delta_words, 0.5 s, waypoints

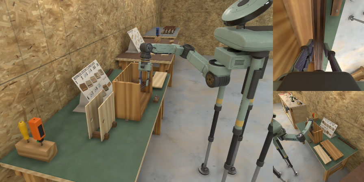R 41 547 1220, -7 97 -24, 96 1 -27, 31. Base. Camera 731, -1 45 89, 100 2 0

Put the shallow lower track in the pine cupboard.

R left 1 down 97 near 1 tipaway 6 cw 1 tipleft 2 close 9 B500500500
